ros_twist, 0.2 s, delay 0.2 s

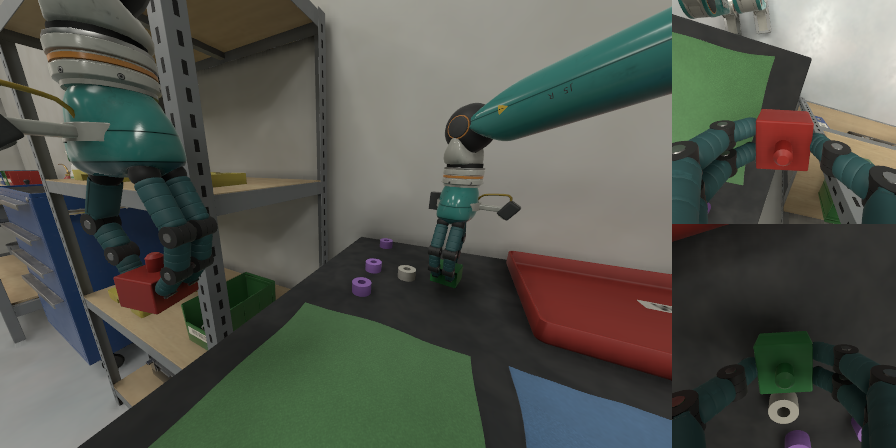R 597 -164 53, 1 2 -100, -81 59 0, 38, tips 0 -28 145, 12 28 146, -12 28 146. L 376 194 139, -1 0 -100, 17 99 0, 38, tips 0 28 145, 12 -28 146, -12 -28 147. Base. Head 5 15. Camera 201 8 235, 96 8 -26, 9 -100 0

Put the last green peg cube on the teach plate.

right_twist: {linear: {x: -0.130, y: -0.026, z: 0.107}, angular: {x: 0.01, y: 0.02, z: -0.27}}
right_gripper: {position: 0.023}
right_thumb: {thumb_x: 0.000, thumb_y: 0.000, thumb_z: 0.000}
right_index: {index_x: 0.000, index_y: 0.000, index_z: 0.000}
right_middle: {middle_x: 0.000, middle_y: 0.000, middle_z: 0.000}
left_twist: {linear: {x: 0.000, y: 0.000, z: 0.000}, angular: {x: 0.00, y: 0.00, z: 0.00}}
left_gripper: {position: 0.023}
left_thumb: {thumb_x: 0.000, thumb_y: 0.000, thumb_z: 0.000}
left_index: {index_x: 0.000, index_y: 0.000, index_z: 0.000}
left_middle: {middle_x: 0.000, middle_y: 0.000, middle_z: 0.000}
cmd_vel: {linear: {x: 0.000, y: 0.000}, angular: {z: 0.00}}
head: {pan: 0.00, tilt: 0.00}
